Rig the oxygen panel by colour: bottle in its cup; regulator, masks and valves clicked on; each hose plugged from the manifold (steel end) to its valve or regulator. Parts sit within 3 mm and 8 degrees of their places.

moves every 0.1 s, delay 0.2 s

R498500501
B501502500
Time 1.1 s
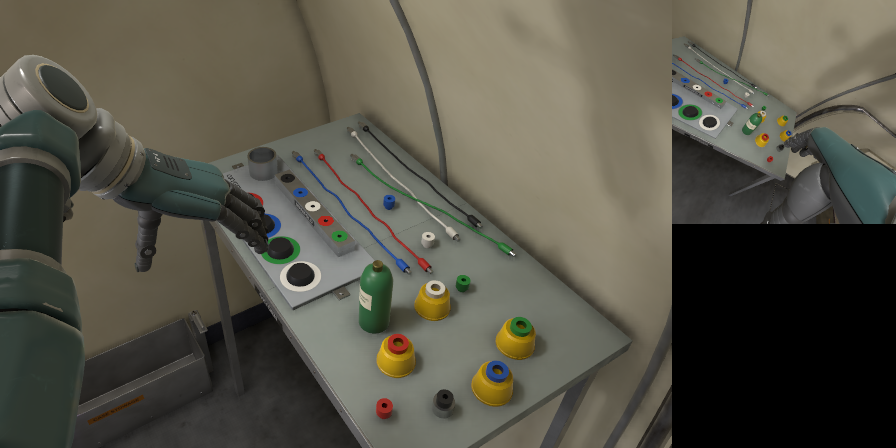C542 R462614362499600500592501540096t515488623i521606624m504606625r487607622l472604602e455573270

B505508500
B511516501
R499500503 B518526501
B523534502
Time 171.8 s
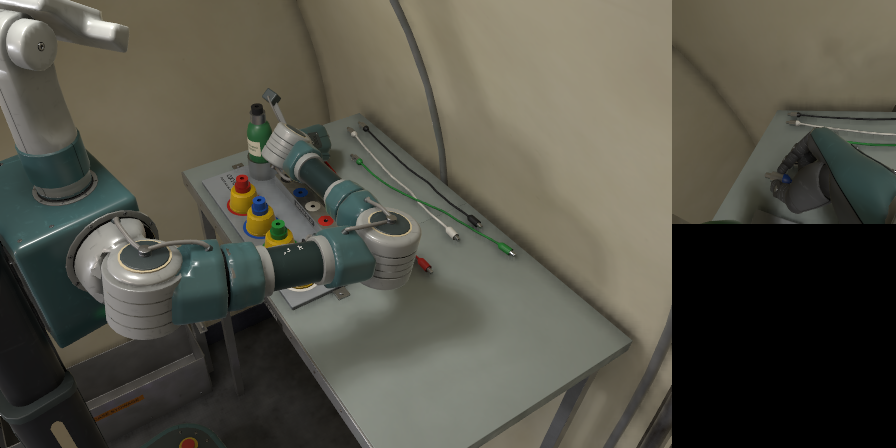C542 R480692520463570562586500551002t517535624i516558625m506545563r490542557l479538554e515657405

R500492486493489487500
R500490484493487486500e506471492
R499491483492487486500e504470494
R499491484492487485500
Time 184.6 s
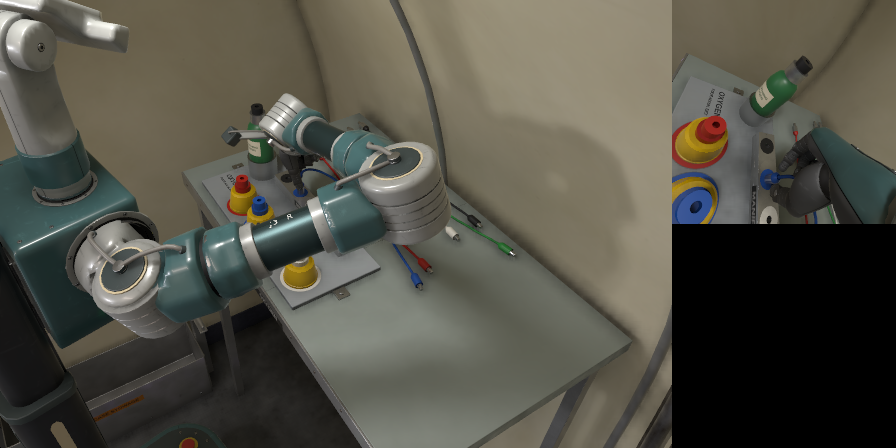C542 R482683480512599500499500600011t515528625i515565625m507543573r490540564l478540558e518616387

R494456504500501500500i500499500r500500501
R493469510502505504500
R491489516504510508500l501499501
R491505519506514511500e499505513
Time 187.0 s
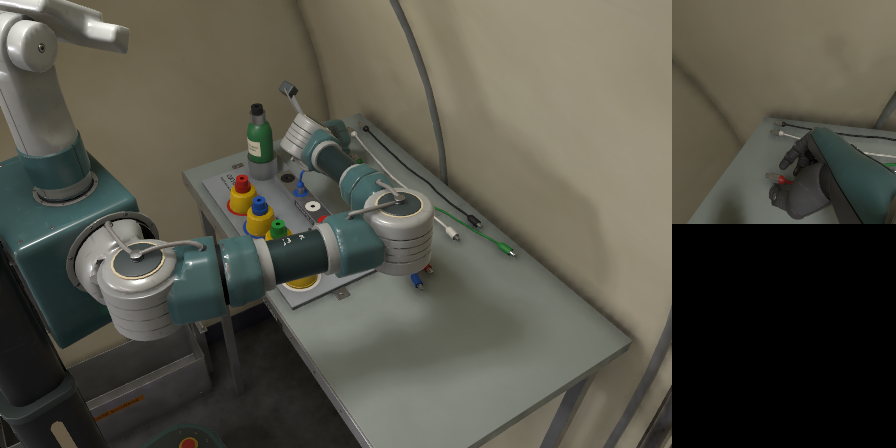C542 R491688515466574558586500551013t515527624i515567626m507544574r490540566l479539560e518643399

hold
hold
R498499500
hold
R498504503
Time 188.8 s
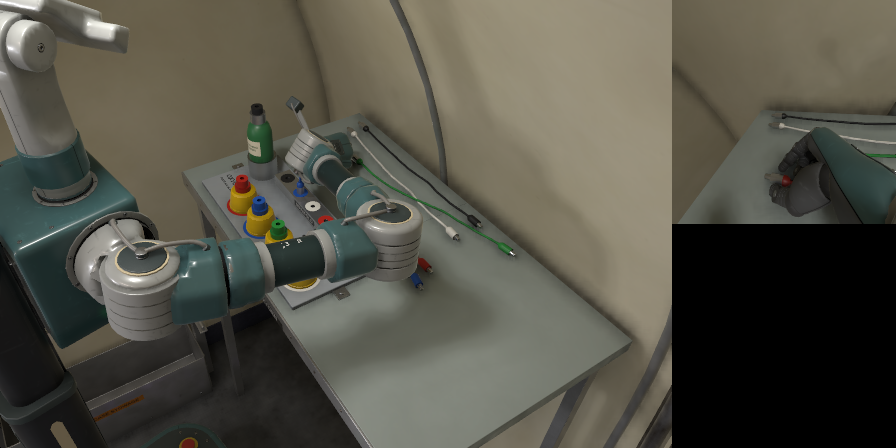C542 R492699522467573560587499549008t516531625i515563626m507544574r490540566l479539560e516652404

Rt499501500i500495499
Rt500511496i502485495m500500499r500501499l500500499
R497501500t501523491i504475489m500500497r500500497l500500497
R497496499t503531486i507467483
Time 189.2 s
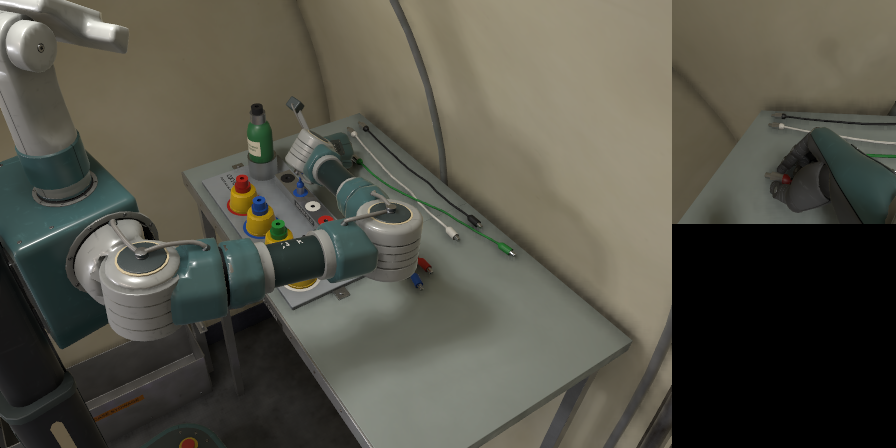C542 R492699522467573560587499549003t516533625i516559627m507544574r490540566l479539560e516652404

R497491499m500500497r500500497l501500497
R498485500t503527488i504472486m500500497r500500497l501501497
R499482500t503519493i504480492m500500497r500500497
R499482500t502514495i502485494m500500497r500500497l500500498
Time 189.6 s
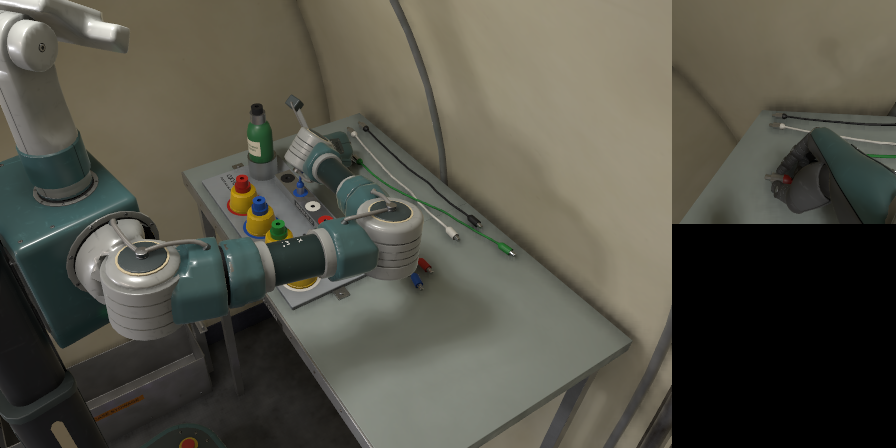C542 R492698522467573559587500549000t515535624i516557626m507544571r490540563l479539557e516651404

R499488500i500484494m500500497r500500497l500500498
Rt505514496m500500497l500500498
Ri502485494m500500497r500501497l500501498
hold
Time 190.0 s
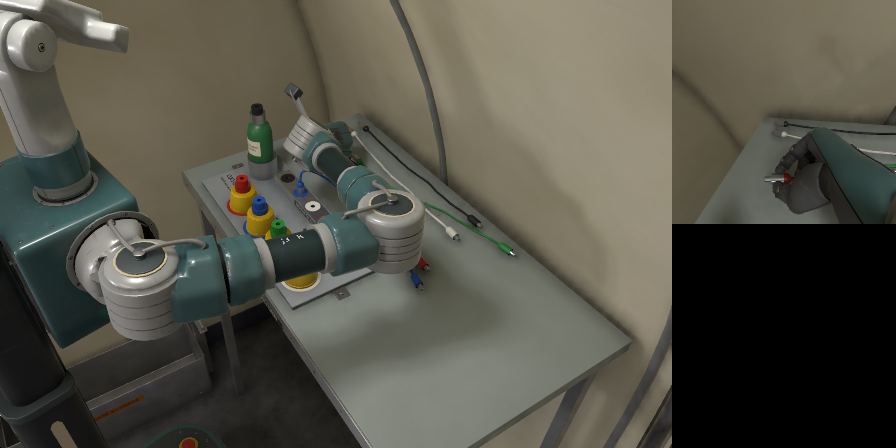C542 R492692522467573559587500549001t513534624i516557626m507544568r491540560l479539554e516648404

Rt503516495m500500497l500501499
Ri502486495m500501498r499501499l500501499
hold
Rr499501499l501498502
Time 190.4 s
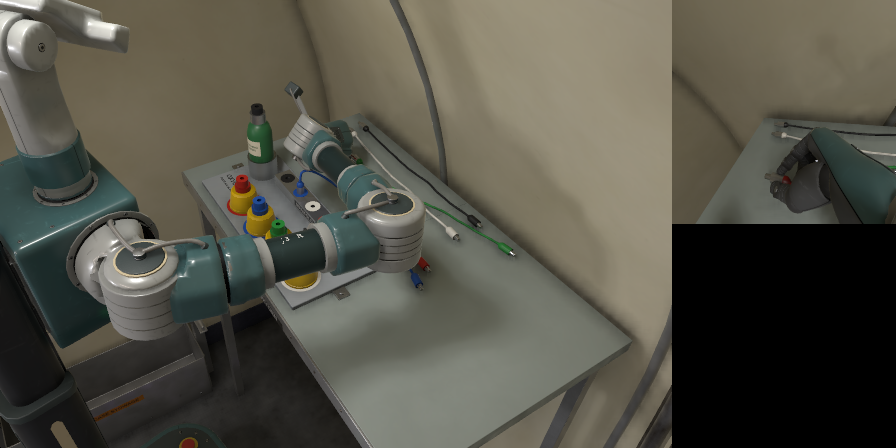C542 R492691522467573559587500549002t516533625i516556626m507544565r491541557l479541552e516647404

Ri503485495
hold
Rl501499502
hold
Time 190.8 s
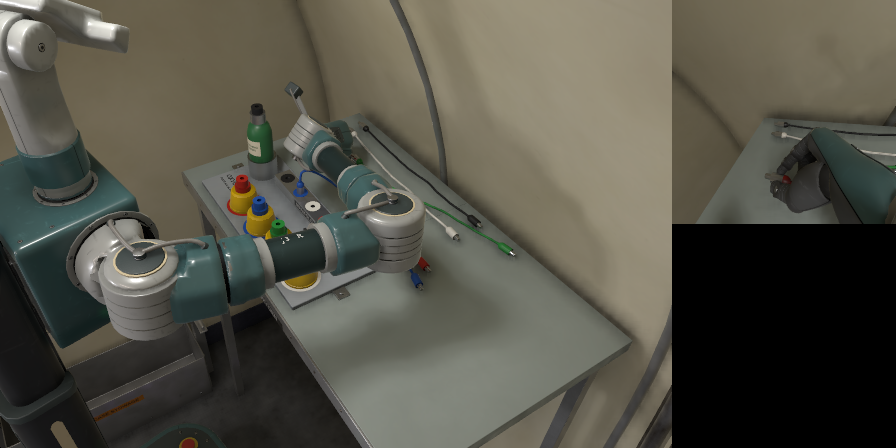C542 R492691522467573559587500549002t516534625i516557626m507545563r490541556l479539553e516647404

hold
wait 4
R499498493497498497500
R499496486495496494500
R500493478493494490500
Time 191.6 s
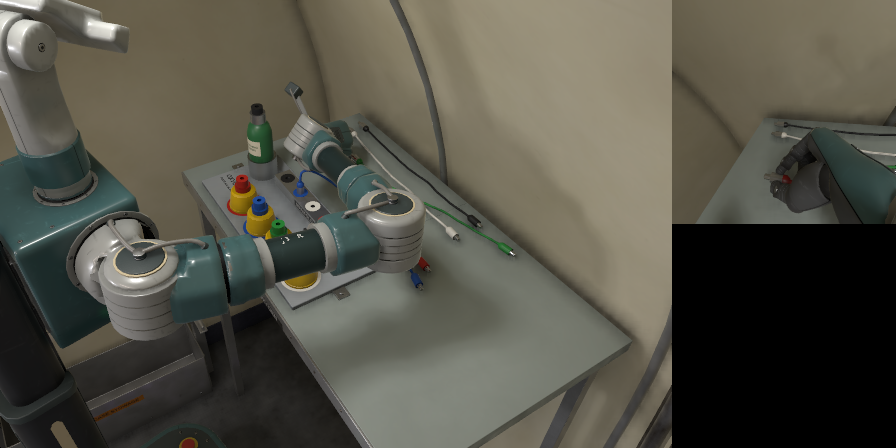C542 R492691522467573559587500549002t516534625i517557626m507545563r490542556l479538554e516648404

R500492474491492488500
R500492471489491486500
R499492470488490486500e503471487
R500492470488490486500e502469486
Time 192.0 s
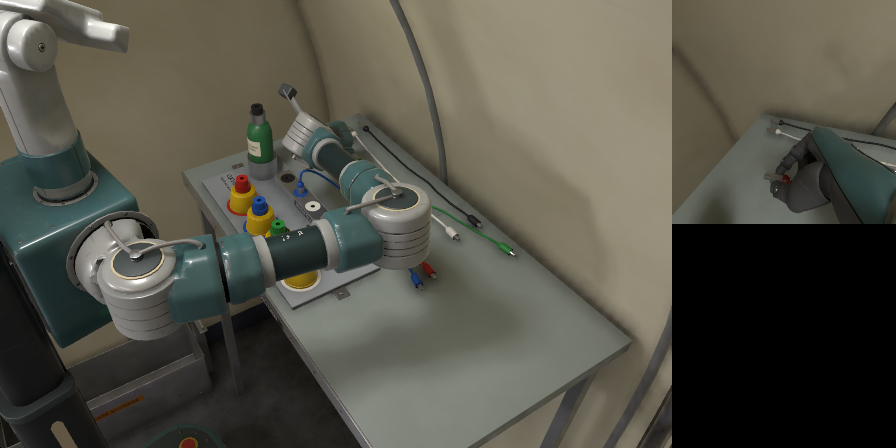C542 R493690514472582550583495556002t516534625i517557626m507545563r490542556l479538554e518641400

R500491470489490486500
R500492470489491485500
R499492470489491485500
R500493470488491485500
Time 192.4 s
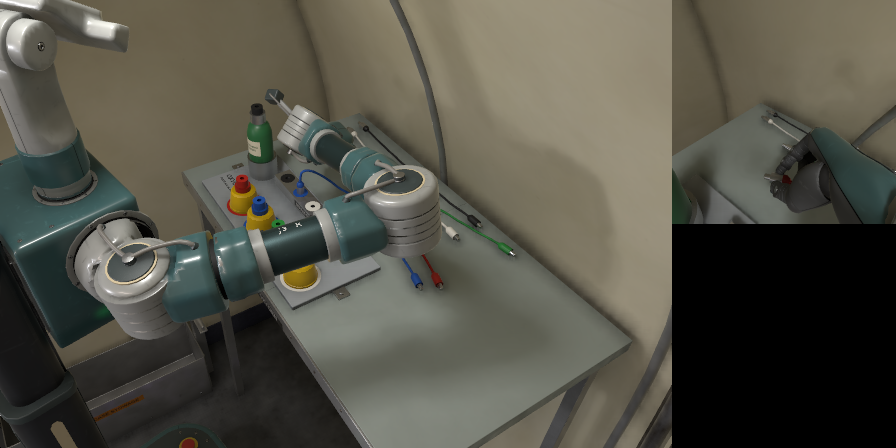C542 R493687501483593533573490568002t516534625i517557626m507545563r490542556l479538554e519629394

R500492470488491486500
R499493470489491486500
R499492470489490486500
R499493469489490486500
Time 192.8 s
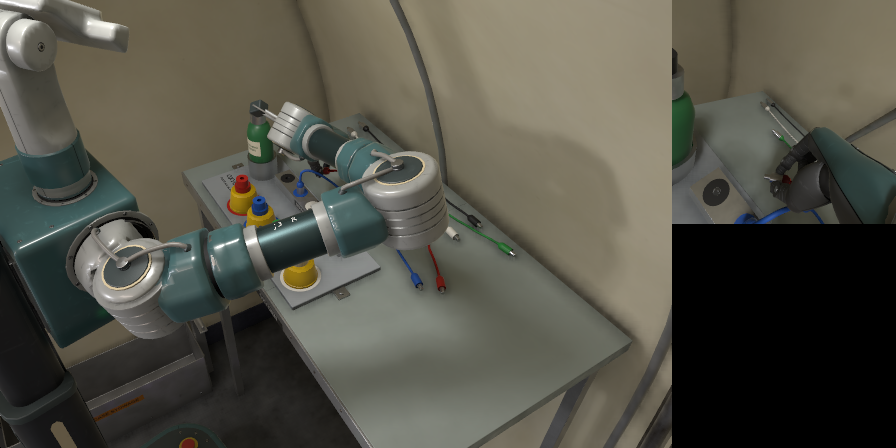C542 R494684488499599516561488578002t516534625i517557626m507545563r490542556l479538554e518620389

R499493469488491486500
R499494469488491486500
R499494470489491486500
R499496472490491486500
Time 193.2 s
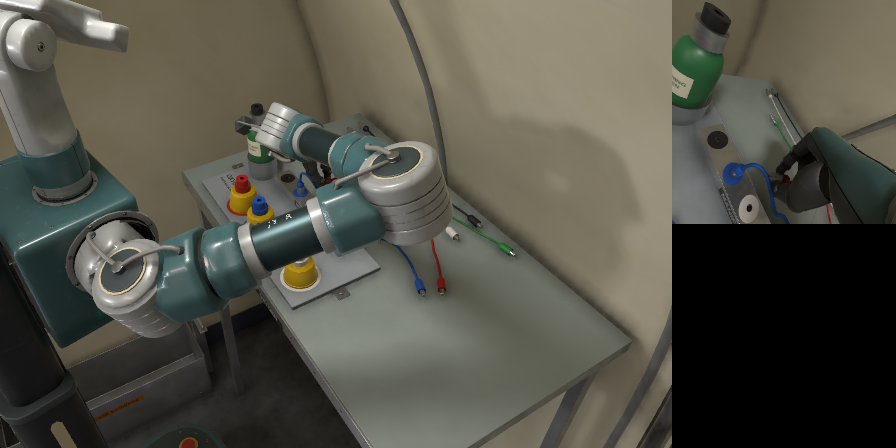C542 R495681475516599502548490587002t516534625i517557626m507545563r490542556l479538554e517613384

R499500474491492488500
R498508480494495493500
R498514486
R498512493e501503499
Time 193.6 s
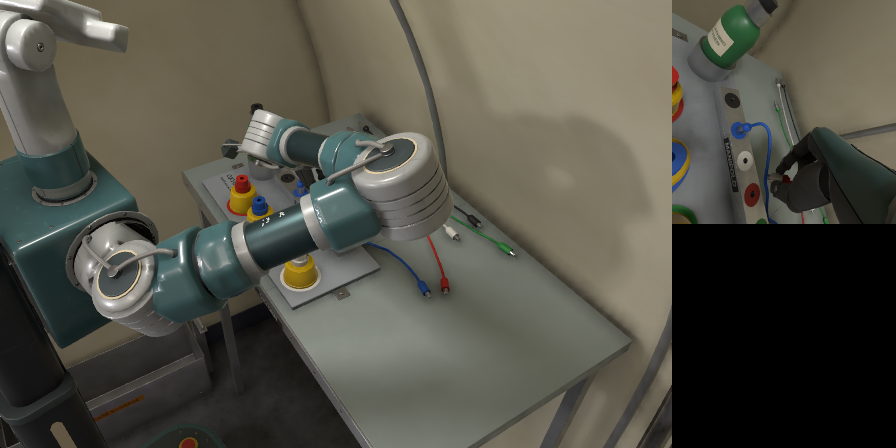C542 R495679463535593491535496593002t516534625i517557626m507545563r490542556l479538554e516608380

R498505498e500500500
hold
hold
hold
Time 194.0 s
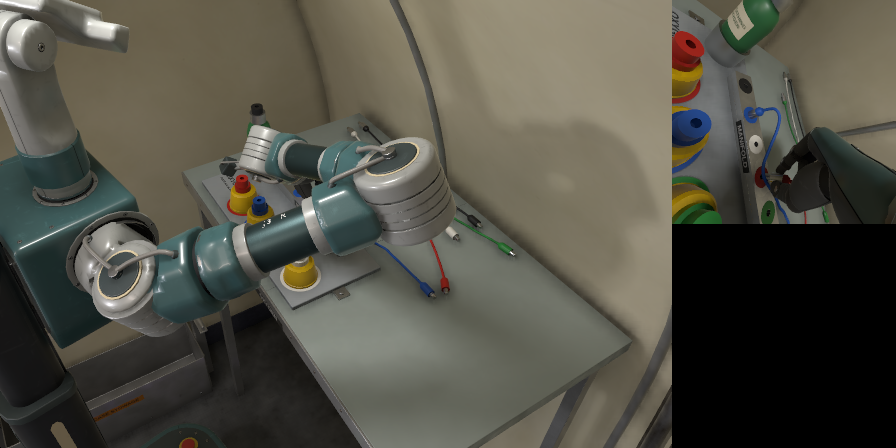C542 R495683459537593490534497594002t516534625i517557626m507545563r490542556l479538554e516609379

R498502499502501498500
R497504498504501497500
R498505498503501497500
R501504500
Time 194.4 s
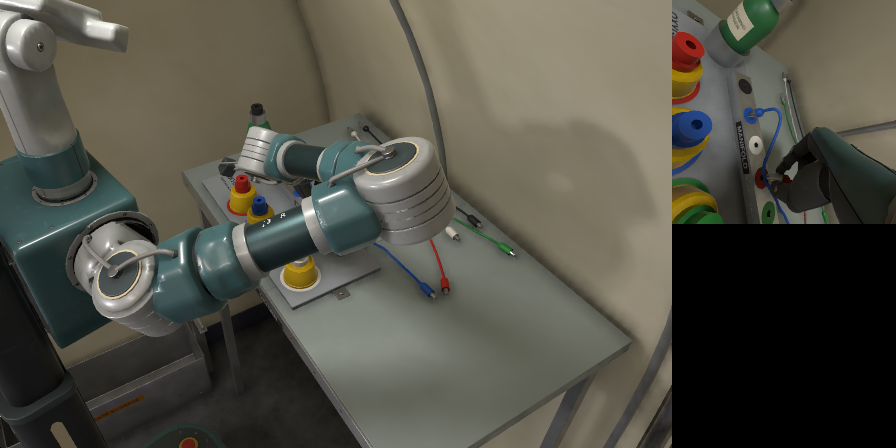C542 R495684459538592491534495594002t516534625i517557626m507545563r490542556l479538554e516609379

R502503501
R502503501
hold
hold
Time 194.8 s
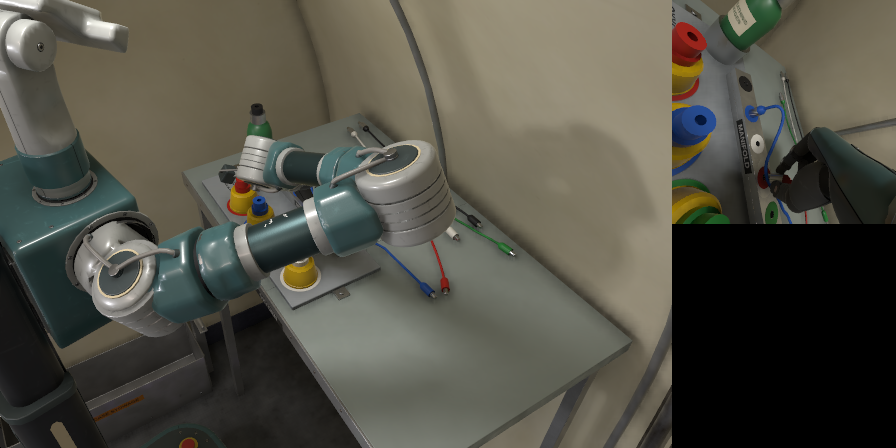C542 R496685459540592492535493593002t516534625i517557626m507545563r490542556l479538554e517610380

hold
hold
R499500501501499500500
R500501501501499501500
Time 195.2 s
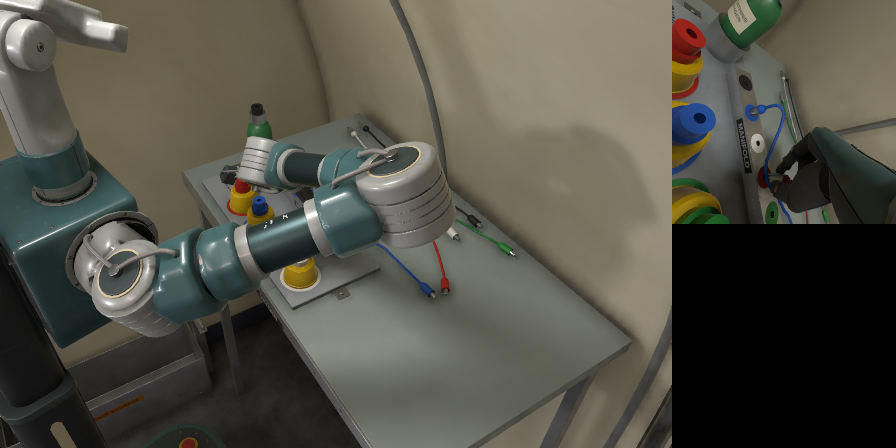C542 R496686459540592492535493593002t516534625i517557626m507545563r490542556l479538554e517611380

hold
hold
hold
R497501501499500493500
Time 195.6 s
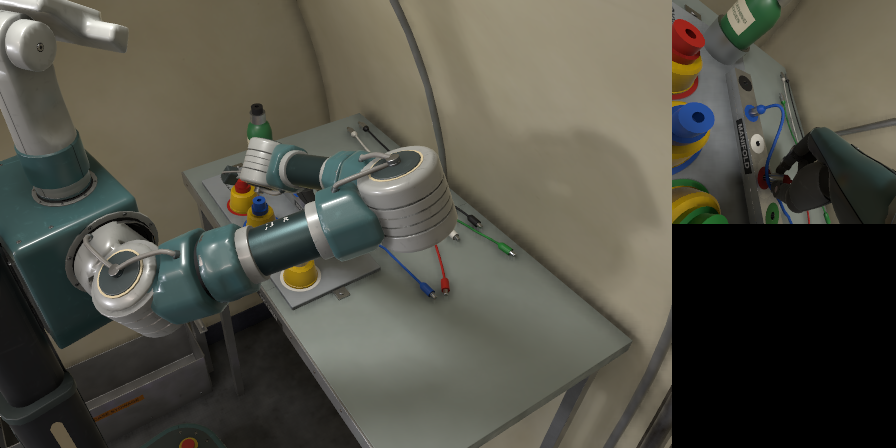C542 R496686459539592493534492594002t516534625i517557626m507545563r490542556l479538554e517611379

R494501501498500487500
R492501502497500484500
R492501502497500484500
R493502501497500483500
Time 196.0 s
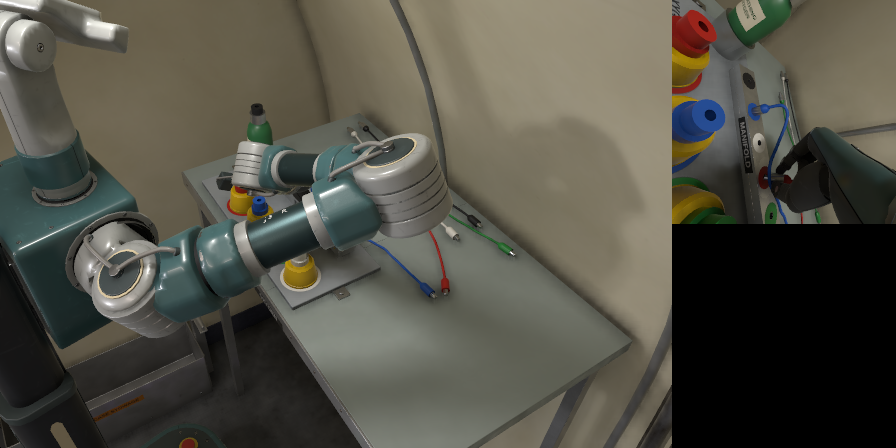C542 R496686459548587492533491594002t515534624i517557626m507545563r490542556l479538554e516610384

R493502501497500483500
R493503501496501484500
R494503501496501485500
R496502501498500490500
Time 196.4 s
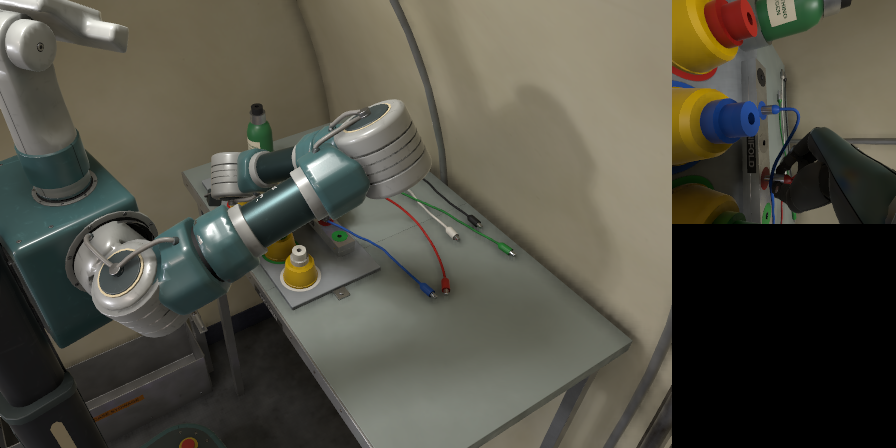C542 R494686460567573488531488594002t514534624i517557626m507545563r490542556l479538554e511608399

hold
R499500500500500499500
hold
hold
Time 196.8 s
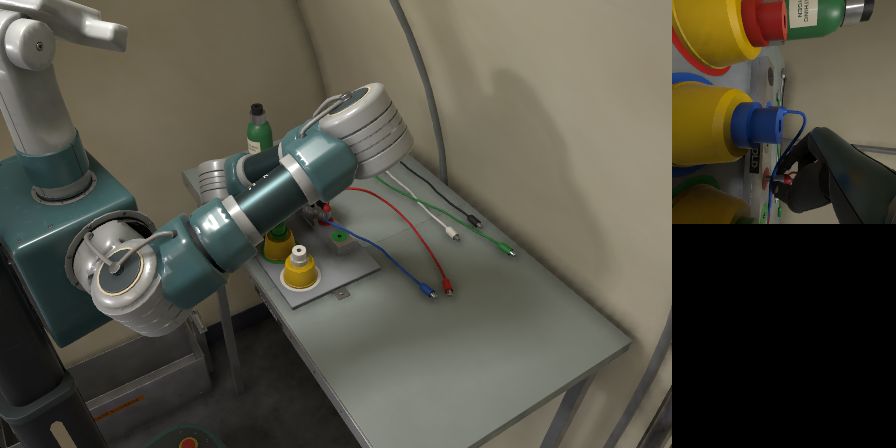C542 R493686460575565486529487595002t514534624i517557626m507545563r490542556l479538554e507608409

R498501500
R498503499
R498505499
R498506499
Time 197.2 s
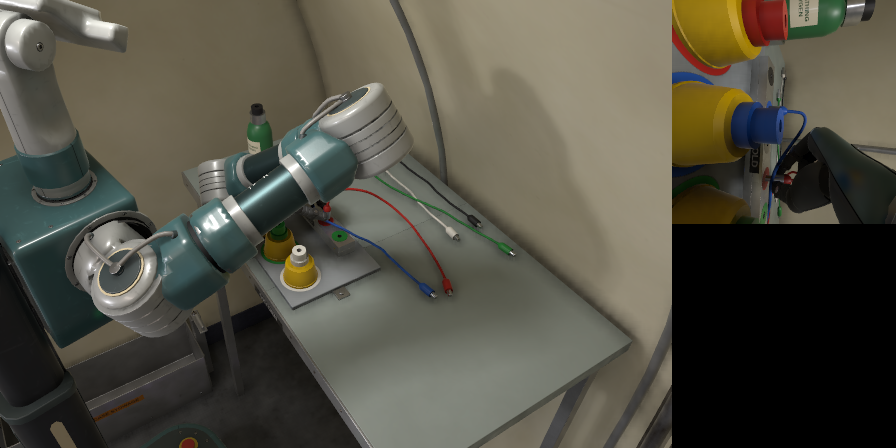C542 R493687460575565485530487595002t514534624i517557626m507545563r490542556l479538554e507609409

R498506499
R499507499
R499506499
R499506499
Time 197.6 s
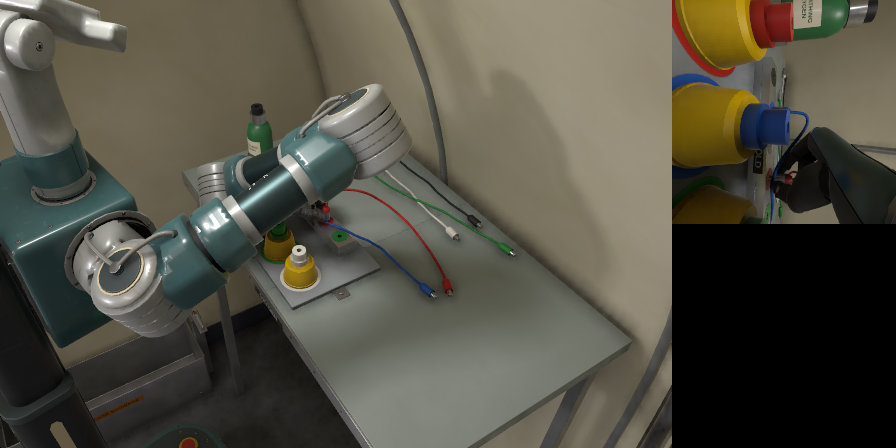C542 R493688460575564486529487595001t513535624i517557626m507545563r490542556l479538554e507609410

R500503499
R500499499
R500497499
R500496499
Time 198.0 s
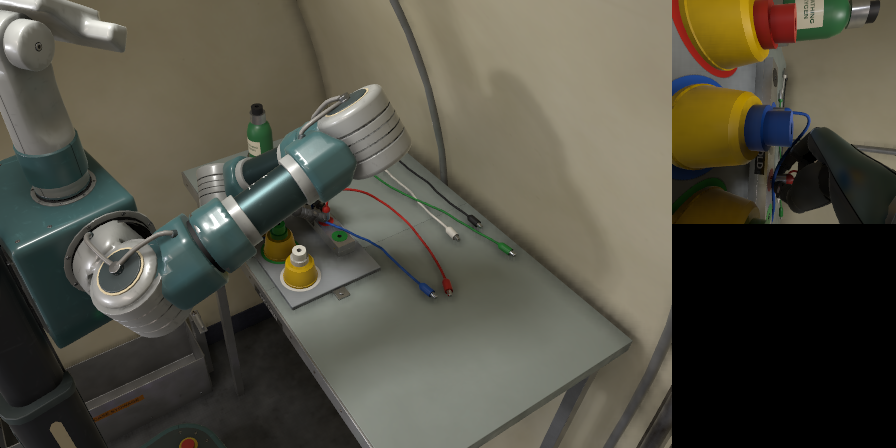C542 R493688460575564486529487595000t512536624i517557626m507545563r490542556l479538554e507610411

hold
hold
hold
Rt503511497i501489496
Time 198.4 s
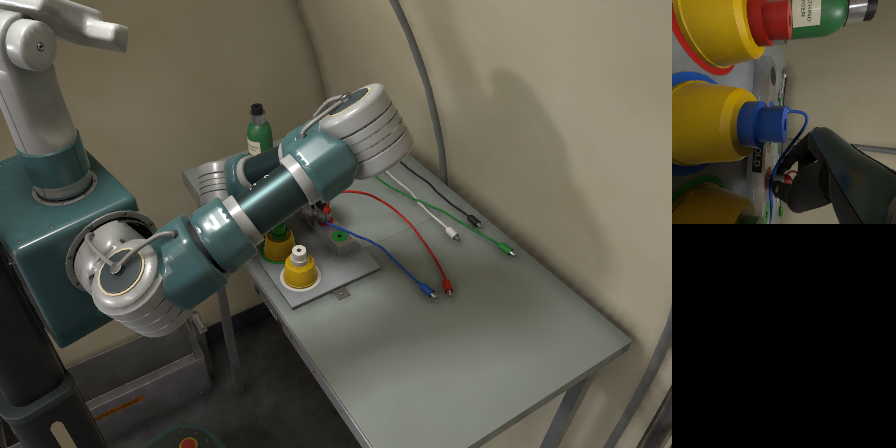C542 R493687460575565485530488595001t514535624i517557626m507545563r490542556l479538554e507609409

R499500500t501504499i500496499
Rt500499500i500501500l500500501
R499499500500500501500t500499500i500502500l500500501
R500496500501500507500t500499500i500502500l501500500
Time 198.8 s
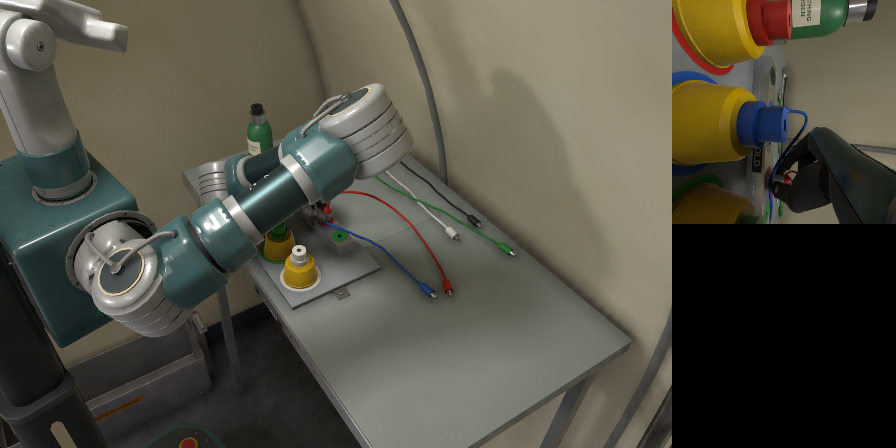C542 R493687460575565485530487595002t514534625i517557627m507545563r490542556l479538554e507609409

R501494500501500513500t500498500i500502500l501500500
R501492499502500516500t500495500i499506500m500500502r500499502
R501492499502500517500t500494499i498507499m500499505l500500503
R501492499502499517500t501497500i498505499m500500506r500499506
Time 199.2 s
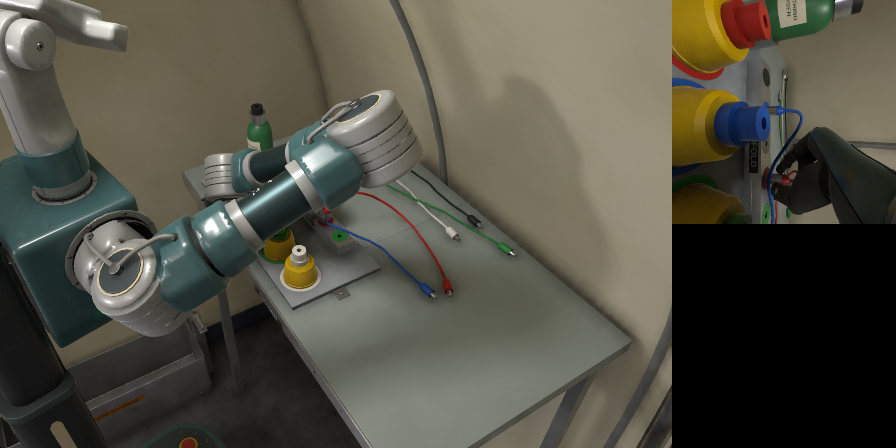C542 R493686460567573486531490595006t514532625i517560627m507545563r490542556l479538554e509608403

R502493499502499518500t501500500m499500506l500500503
R502493499502499518500i499500500m499501504l500501503
R502493499502499518500r500500502l501500501
R502494500502498517500m500500502r500500502l501501501
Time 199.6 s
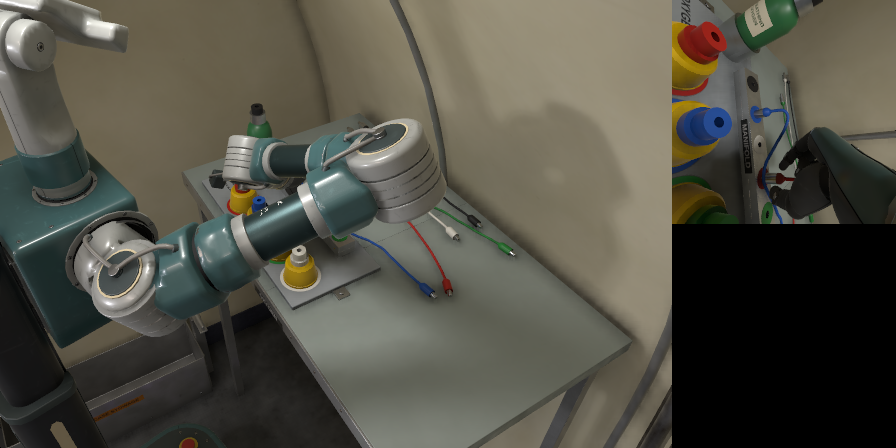C542 R494684459547588489532494594012t515528624i516566626m506545570r490540562l478538558e515608388

R502495499502498517500r500500502
R502497499502498517500r500500502
R501498499503498516500m500500501r500500502
R501499500502499511500m500500501
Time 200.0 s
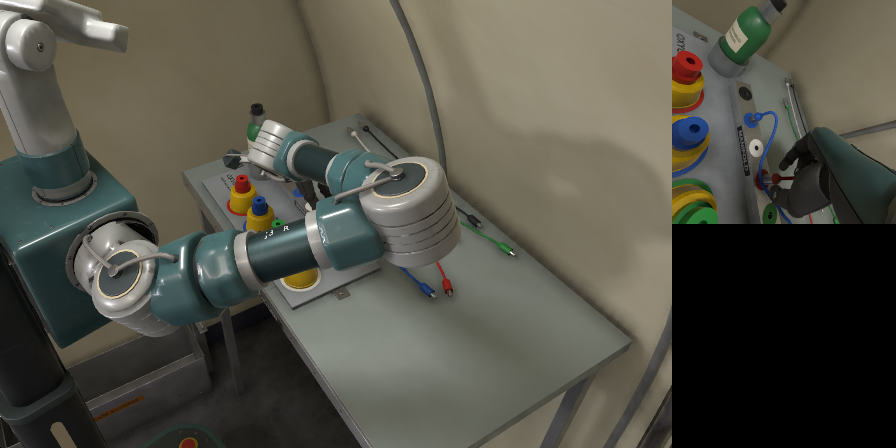C542 R494682459524597493531499595012t515529625i515565626m506545572r490540564l479539559e517611373

hold
Rm500499501
hold
Rm500499501
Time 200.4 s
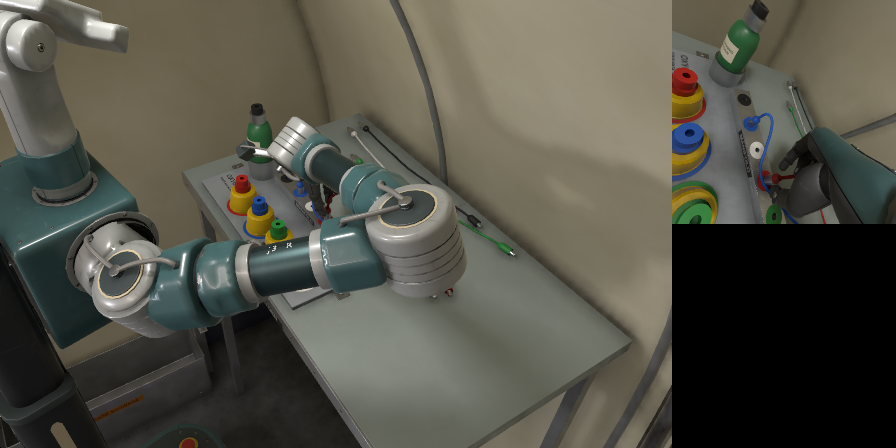C542 R494682459512599496530500595011t515529625i515565626m506544573r490540566l479539559e519615366

R500500500t500505500i500494500
R501501500
R502501500t500505500i501493500
Rt500505500i501493500
Rt500505500i501493500
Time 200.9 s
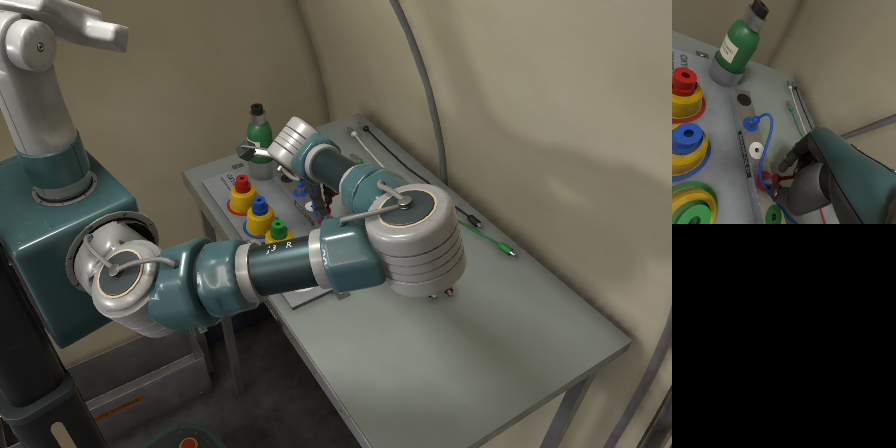C542 R495682459512599496530500595006t515532625i515561626m506543574r490540566l479539559e519615365

R498500500t500505500
R498501500t500501500
R497502500t501507497i502490496m500500499r500500499
R496504501t501510497i502488496m500500497r500500498l500500498
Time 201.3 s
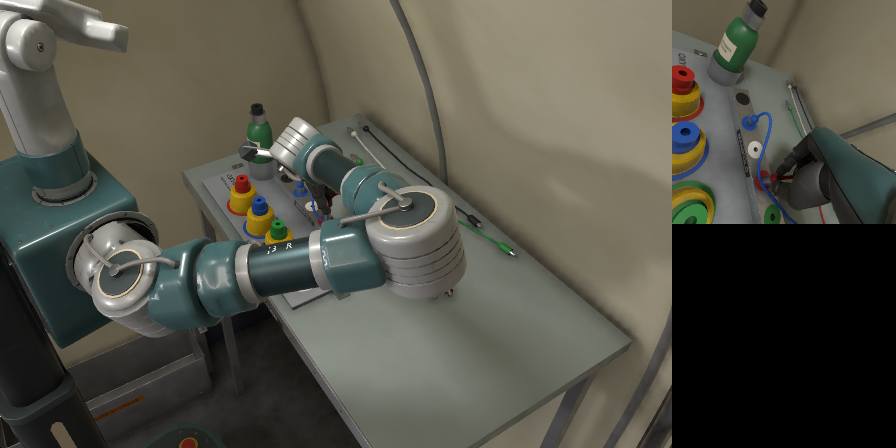C542 R495682459512599496530500595000t515536625i516556627m506543574r490540566l479539559e519615365

R495506501r500500497
R496507501m500500497l500500497
Rm500500498r500501498
Rm500500498
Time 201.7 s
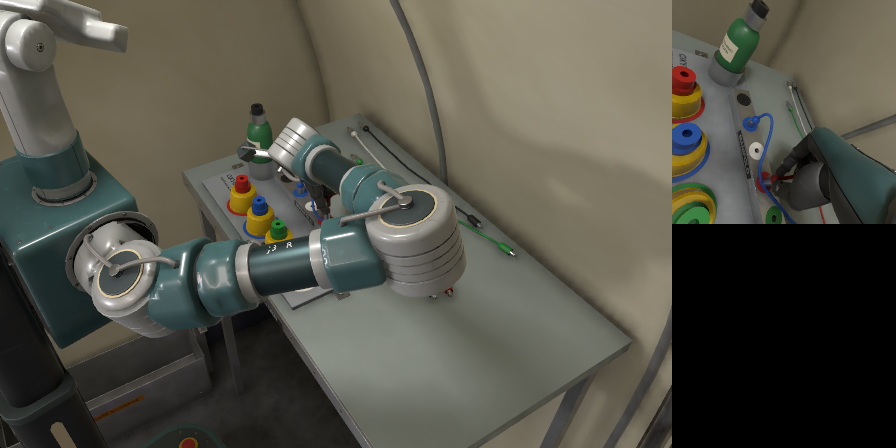C542 R495682460512599497530500595000t514536625i516555626m506543572r490540564l479539558e519615366

hold
hold
R498506497
R497506496
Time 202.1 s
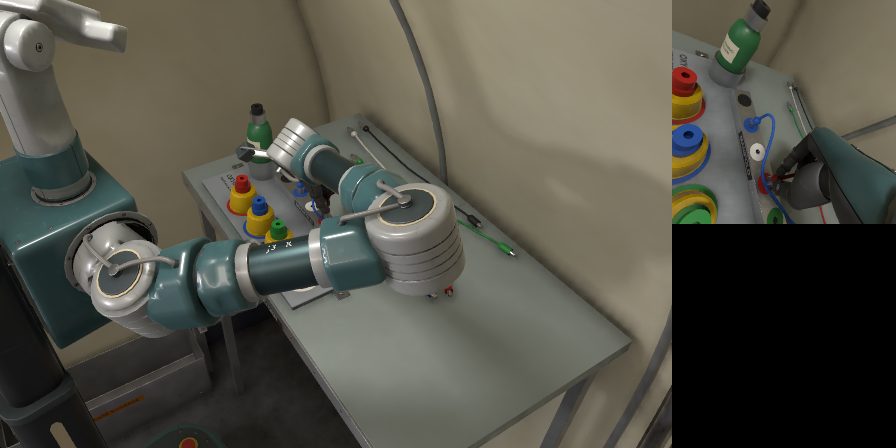C542 R494683460513599497530499595000t514537624i516555626m506543569r490541562l479539556e519615367

R497509497
R498512498e501503500
R498515498e501504502
R499517498
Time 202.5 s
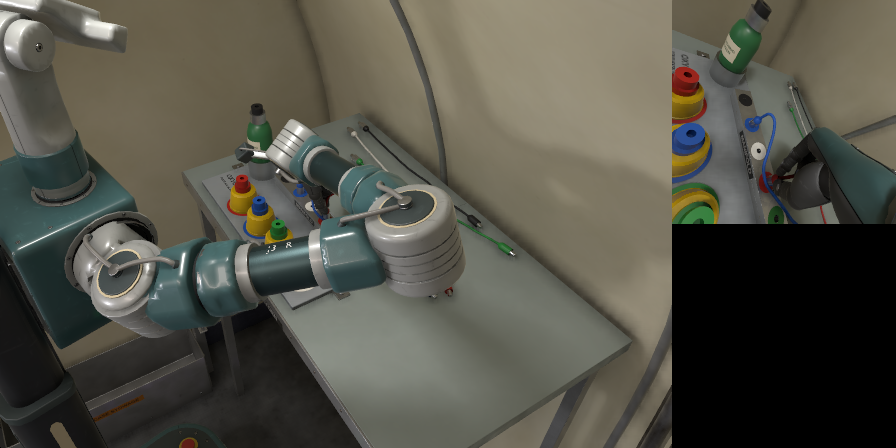C542 R494683460513599497530499595000t514537625i516555626m506543569r490541562l479539556e519616366

R499518498
R499518498
R499519498
R499518498
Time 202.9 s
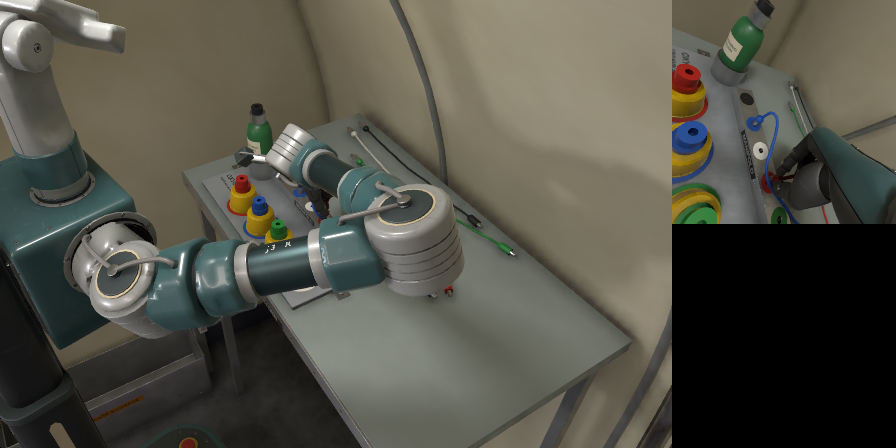C542 R494684460513599498530498596000t513537625i516555626m506543569r490541562l479539556e519616367

R500512498
R500506498
R500501498
R500497498
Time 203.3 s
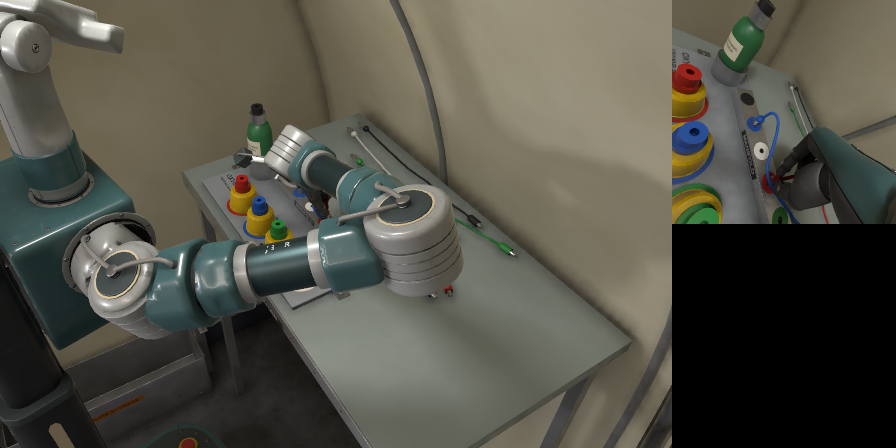C542 R494684460513599498530498595000t512537624i516556626m506543569r490541562l479539556e519616367

R499497498
Rr500500499l500501499
hold
hold
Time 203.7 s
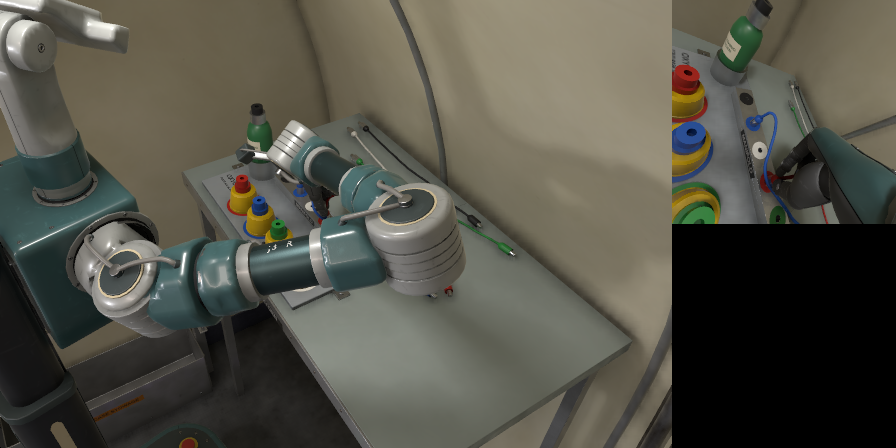C542 R494684460512599496530500595000t514537625i516555626m506543569r490541562l479539556e519615366

Rt501506498i501490497l501500500
R499500500t501500499i500499499m500500502r500500502l500500502
Rt501492500i499508499m500500504
R500498499t501490500i499511499m500500505
R504493497t501490500i499512499m500500502r500500502l500500502
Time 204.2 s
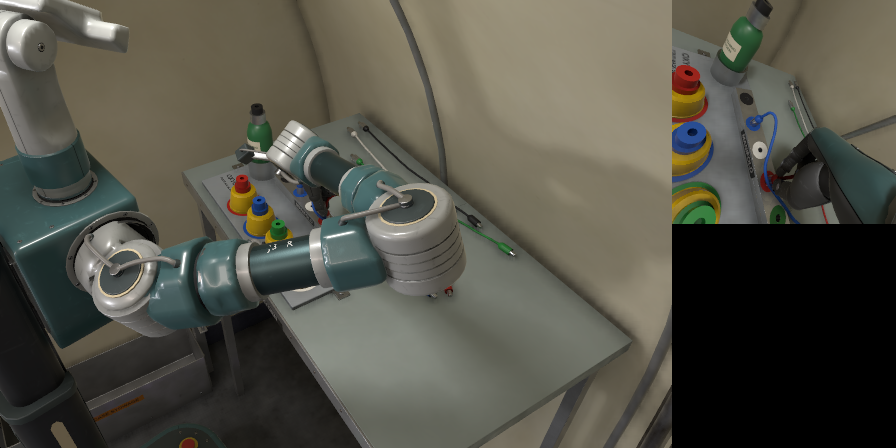C542 R494684459512599496530500595000t514537624i516556626m506543570r490541562l478540556e519615366

R511489497i499507500m500500501r500500502
R525489508t500498500i500502500r500500502
R537488520m500500501e499497501
R533474522r500499501l501499501
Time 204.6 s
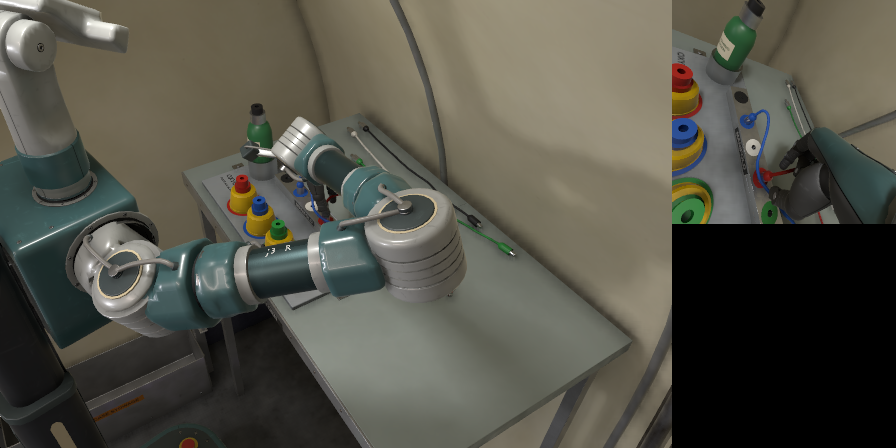C542 R497681458512599496530500595014t515527624i515567625m506543574r490541564l478540558e518615364

R521459516501501501500r500499501
R515468515504505505500
R518489519508509510500
R521507523509511513500
